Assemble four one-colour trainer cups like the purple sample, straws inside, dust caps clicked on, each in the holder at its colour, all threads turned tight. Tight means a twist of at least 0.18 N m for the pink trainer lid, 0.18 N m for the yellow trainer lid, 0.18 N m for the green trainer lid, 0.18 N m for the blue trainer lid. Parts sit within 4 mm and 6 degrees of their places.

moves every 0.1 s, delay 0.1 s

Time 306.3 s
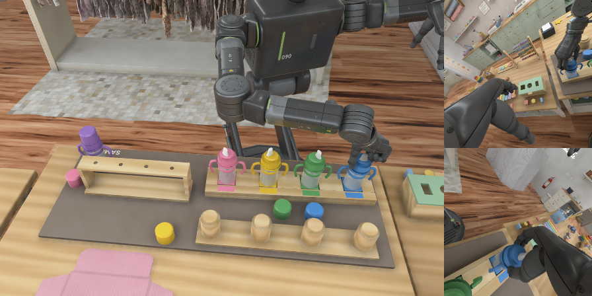C545 R596676415499600500591501541047t515516624i524578625m506579625r490540565l479540558e506633430 L643624468500600500470500595096t515512623i521394624m504394625r487393622l472396602e691614532

R499499501500545499500t504537488i498479496m499479494r500500497
R500499501500543499500m500479494r500500497l501501498e487469503
R500499501500541500500r500500497l500500498
R499499501500542500500t503534490i498481496m500481495r500500497l500500498e501483502
R499499501500543500500t503532491i498483496m500483495l500500498
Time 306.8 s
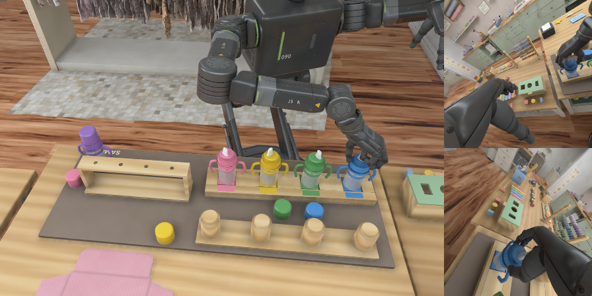C545 R596677415499600500594501466045t515517624i524577625m506578625r490540560l479540554e495620432 L642624468500600500470500595096t515512623i521394624m504394625r487393622l472396602e691614532

R499499501500546499500t503529492i498484497m500484496r500501497l500501498
R499499500500548500500t502527493i498486497m500485496l500501498
R499499500500551500500t502526494m500486497
R499499501500553501500t502525494i498487498r499501499l500501499
R499499501500553501500m500487497
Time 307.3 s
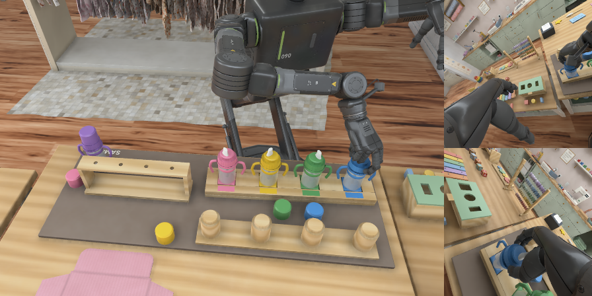C545 R596677415501600501530500405046t515517624i524577625m506578625r490541557l478541551e509617432 L642624468500600500470500595096t515512623i521394624m504394625r487393622l472396602e691614532

R499499501500553501500r500502499e550499506
R499499501500550501500t502520496i498490498m500489497
R499499501500536501500t501507499i499496499m500496499r500499500
Rt500499500i500501500m500501500
R498499501500486500500t500499500
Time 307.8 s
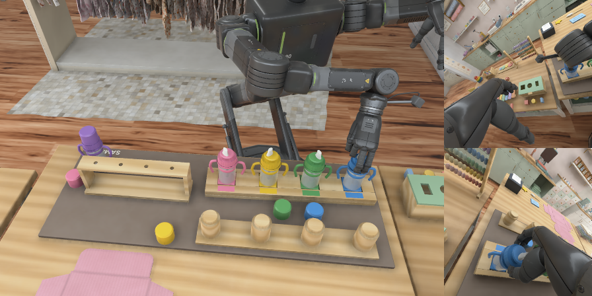C545 R596677415500600500463500407048t514515624i524578625m506579625r490541556l478542551e527618434 L643624468500600500470500595096t515512623i521394624m504394625r487393622l472396602e691614532

R498499501500463500500t500499500i500502500m500502500e468495494
R498499501500450500500t500499500i500502500m500502500
R499499501500447500500t500494500i500506500m500505500r500500502l500499501e454498495
R499499501500447500500t500495500i500505500r500500504l500500503
R499499501500447499500t500497500i500502500m500501500r500501505l500499504
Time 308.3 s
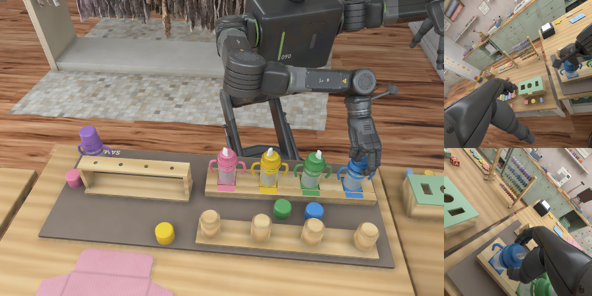C545 R596677415500600500531500405057t515511624i524583625m506583626r490541557l478541552e512617432 L642624468500600500470500595096t515512623i521394624m504394625r487393622l472396602e691614532

R499499501501450499500t500501500i500499500r500499505e464508500
R499499500501452499500r500499505l501498504e474504501
R499498500500455499500
R499498500500457499500r500500502l501499503
R499497500500458499500r500500501l500500502
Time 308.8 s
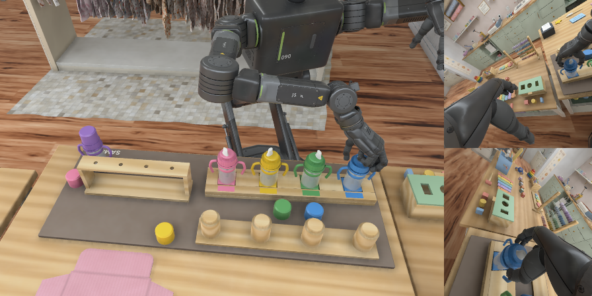C545 R596677415499600500594501466057t515511624i524583625m506583626r490540565l479539558e496621432 L642624468500600500470500595096t515512623i521394624m504394625r487393622l472396602e691614532

R499499500500459499500r500500501e505530497
R499499500500459499500e513536497
R499500500501455499500
R499500500500451500500i499499500m500499500
R500499501500459499500t500506500i499494500m500494500
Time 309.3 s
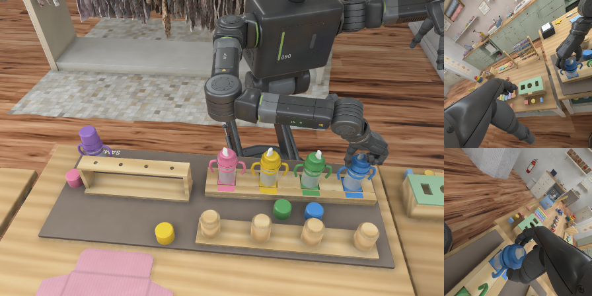C545 R596677415500600501595500533057t515511624i524583625m506583626r490540566l478539559e500633431 L642624468500600500470500595096t515512623i521394624m504394625r487393622l472396602e691614532

R500498502500476499500i500493500m500493500
R499499501500490500500t501511499i500495500m500495499r500500499l500500499
Rt502524496i499491499m500491497r500500497l501500498
Rt503537490i498484497m500484495l501500497
Rt502536489i498482496m500483494r500500497
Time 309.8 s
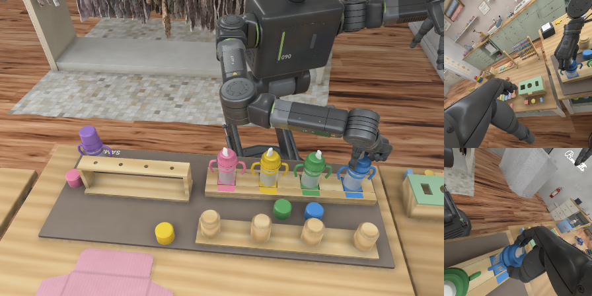C545 R596677415500600501580499560046t516517624i523578625m506579625r490540563l479539557e510636431 L642624468500600500470500595096t515512623i521394624m504394625r487393622l472396602e691614532

R499499501t502538488i498479495m500479494r500500497l501500498
R499499501499504500500r500500497l500500498
R499499501499522500500r500500497l500500498e480495499
R498499500500540500500t503537488i498481496m499481494r500500497l500500498
R497499500500547500500t503534490i498483497m499483495l500501498
R498499500500547499500t503530492i499485498m499484496r500501498l500501498e473481502
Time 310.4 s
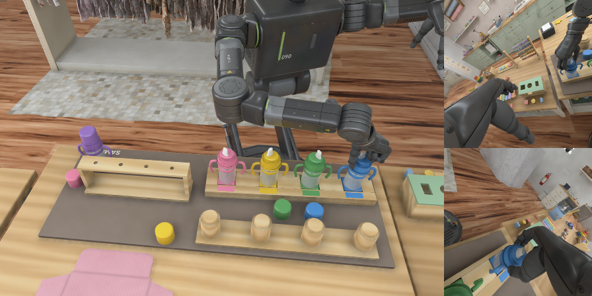C545 R596677415499600500596501528045t514517624i524577625m506578625r490540559l479540554e500633431 L642624468500600500470500595096t515512623i521394624m504394625r487393622l472396602e691614532

R499499501500545499500t503529492m500485496
R499499501500544499500t503527493i499486497r500501499l500501499
R499500501500543500500t502526494m500486497r500501499l500501499e500486501
R499499501500544500500i498487498
R499499501500546500500r499501499l500501499
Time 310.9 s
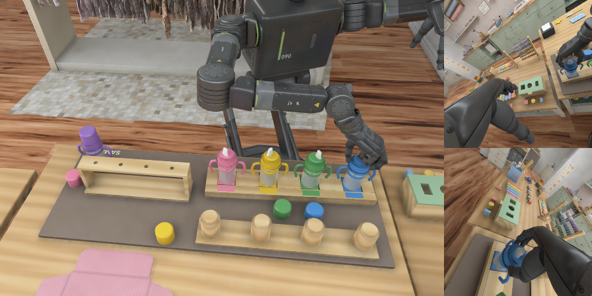C545 R596677415500600500591500460046t515517624i524577625m506578625r490541557l478541552e495625431 L642624468500600500470500595096t515512623i521394624m504394625r487393622l472396602e691614532

R499499501500548500500t503526494r499501499
R499499501500551500500t503527493i498486497m500485496r499501499
R499499500500552501500t503529493i498485497r500501499e545492501
R499499500500553501500t503530492i498484497m500484496
R499499501500553501500t503532491m499483495r500501500
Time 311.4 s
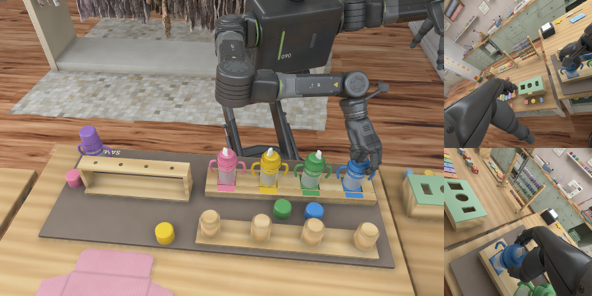C545 R596677415501600500521500402046t515517624i524577625m506578625r490542556l478542551e514621431 L642625468500600500470500595096t515512623i521394624m504394625r487393622l472396602e691614532

R499499502500551500500t502525495i499488498m499487497e548502508
R499499502500535500500t501508499i500496499m500496499
Rt500499500i500501500m501500500r500499500
R498499501501486501500t500499500i500501500m501501500
R498499500501463501500t500499500i500502500m500502500
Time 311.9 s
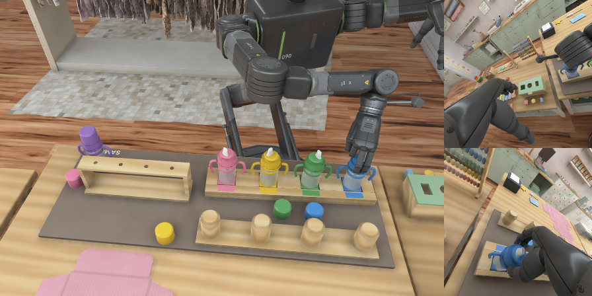C545 R596677415501600499465500406049t515515625i524578625m506579625r490542556l478542551e524622433 L643624468500600500470500595096t515512623i521394624m504394625r487393622l472396602e691614532

R498499500501451500500t500499500i500502500m500503500
R499499501500447500500t500494500i500505500m500505500r500500501l500499501e454499495
R499499501500447499500t500495500i500505500m500503500r500498503l501497503
R499499501500447499500t500498500i500502500m500501500r500499506l501498505
R499499501501448499500m500499500r500499504l500499503e464507501
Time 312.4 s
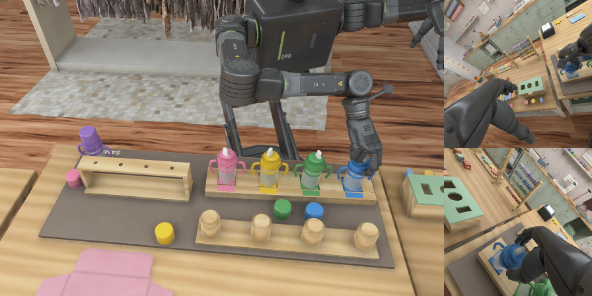C545 R596677415500600500548500412060t515509625i524584625m506584625r490541558l478540553e503623431 L642624468500600500470500595096t515512623i521394624m504394625r487393622l472396602e691614532

R499499501500450499500l500500502e472501502
R499498500500452499500i500499500r500500502l500500503
R499499500500455499500
R500498499501457499500r500500502
R500498500501457499500r500500502l501500502e509528498
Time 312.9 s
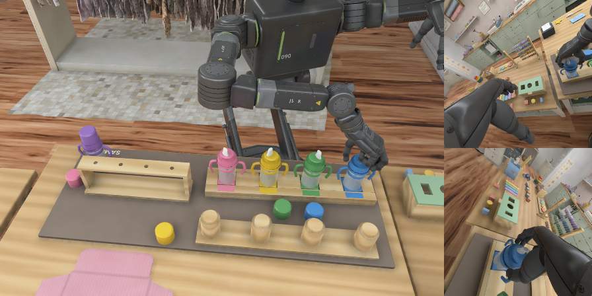C545 R596677415499600500597501477058t515510625i524583625m506583625r490541563l478540558e496627431 L642624468500600500470500595096t515512623i521394624m504394625r487393622l472396602e691614532

R499498501500456499500r500500502e518534498
R498499501500453499500r500500502
R499499500500452499500t500502500i500497500m500497500
R500499501500465499500t500508500i500491500m500491500
Rt500512500i500488500m500488500
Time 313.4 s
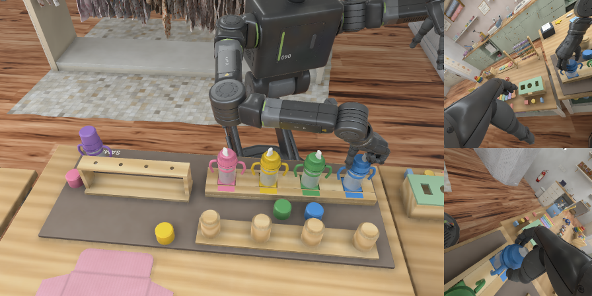C545 R596677415500600501585500552055t515511625i524581625m506581625r490540565l479540559e509638431 L642624468500600500470500595096t515512623i521394624m504394625r487393622l472396602e691614532

R498500501499513501500t500507500i500495500m500495500
R498500500499535501500t500507499m500498499e471493500
R497500500500546500500t502523496i498492499m499491497r500500498l500500498
R498499500500548499500t504536490i498484496m499483494r500500497
R499499500500547499500t504538489i498481496m499481494r500500497l501500497
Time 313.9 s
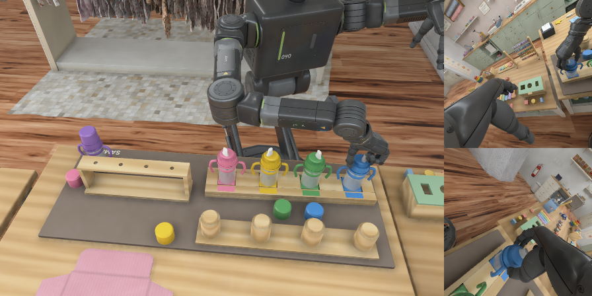C545 R596677415499600500599501515047t515515625i524577626m506578626r490540564l479540558e498634431 L642624468500600500470500595096t515512623i521394624m504394625r487393622l472396602e691614532

R499500501500545500500t504539488i498479495m500478493r500500497
R499499501500544500500r500500497l501500498
R499499501499544500500r500500497l500500498
R499499501499546500500r500500497l500500498
R499500501500548500500
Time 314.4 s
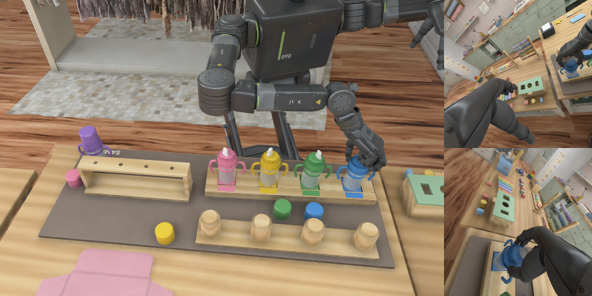C545 R596677415500600500580500441045t515516625i524576625m507577625r490540560l479540555e498628431 L642624468500600500470500595096t515512623i521394624m504394625r487393622l472396602e691614532

R500499501500544500500r500501498l500501498
R500499501500533500500
R499499501500525500500
R498499501500521500500r499501499l500501498
R498499501500520501500
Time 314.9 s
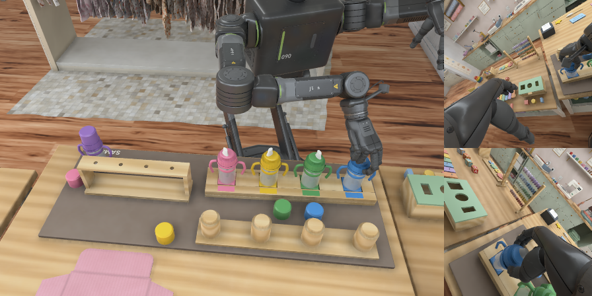C545 R596677415501600500534500406045t515516625i524576625m507577625r490541558l479541552e507627431 L643625468500600500470500595096t515512623i521394624m504394625r487393622l472396602e691614532

R499499501500520501500
R500499501500520500500r500501499e520497502
R500499501500519500500
R499499501500519500500
R498499501500520500500
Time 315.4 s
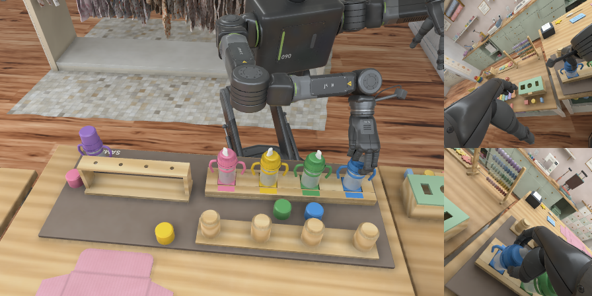C545 R596677415501600500500500400045t515516625i524576625m507577625r490542556l478541551e517626431 L642625468500600500470500595096t515512623i521394624m504394625r487393622l472396602e691614532

R498499501500520500500e520497504
R499499501500520501500e520490505
R499499501500516501500t507539487
R499499501500494499500e493505498
Rt512539487
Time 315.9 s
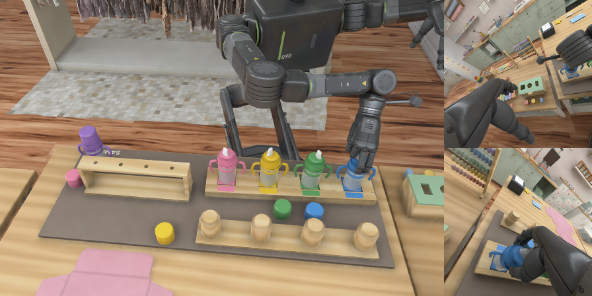C545 R597677415500600499468499405045t510516624i525575625m508578626r490542556l478541551e524625433 L643625468500600500470500595096t515512623i521394624m504394625r487393622l472396602e691614532

hold
hold
hold
R499499501500506501500
R499499501501511501500t506538488m498479493e512496503
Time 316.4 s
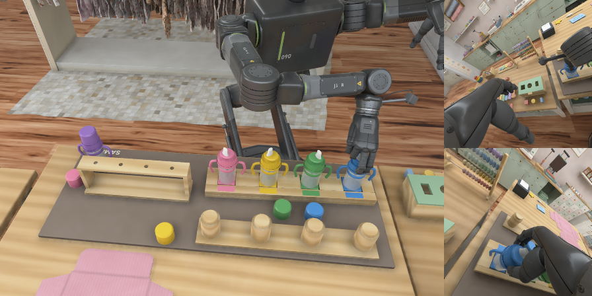C545 R596677415501600500478500402045t515516624i525576625m507577625r490542556l478541551e522626432 L642624468500600500470500595096t515512623i521394624m504394625r487393622l472396602e691614532

R499499502501509501500
hold
R498499502500502500500t510537489i497481496
hold
hold
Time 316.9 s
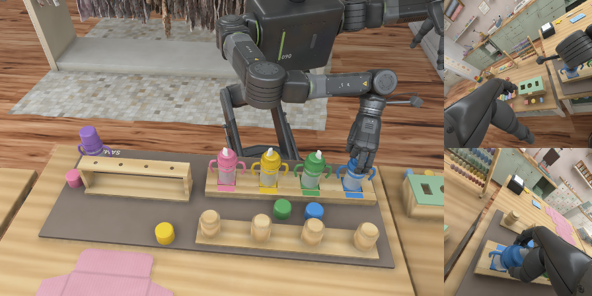C545 R596677415500600500469499405045t513516624i525575625m506577626r490542556l478541551e525625433 L642625468500600500470500595096t515512623i521394624m504394625r487393622l472396602e691614532

Rt506519497i498491499m499489498
Rt499500500i500499500m500499500
Rt500499500i500501500m500501500
Rt500499500i500501500m500501500
Rt501499500i500502500m500502500
Rt501498500i500502500m500502500
Rt502492499i499508499m500508499r500500503l500500502
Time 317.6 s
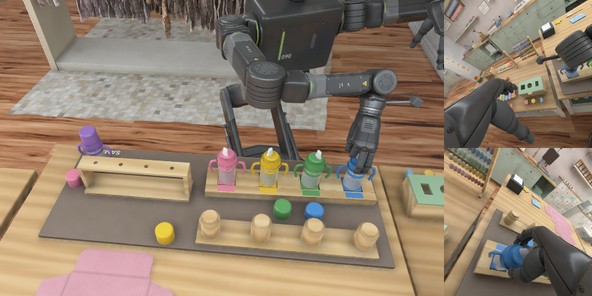C545 R596677415500600500468500405051t512513624i525578626m507581626r490542556l478541551e525625433 L642624468500600500470500595096t515512623i521394624m504394625r487393622l472396602e691614532

Rt502494500i499508500r500499504l500499503
Rt502497500i499505500m500503500r500497504l501498506
Rt501501500i499500500m500498500r500499505l500499503
R499494500r500499505e501492501
R499486500t501501500r500500504l500500502e501482502
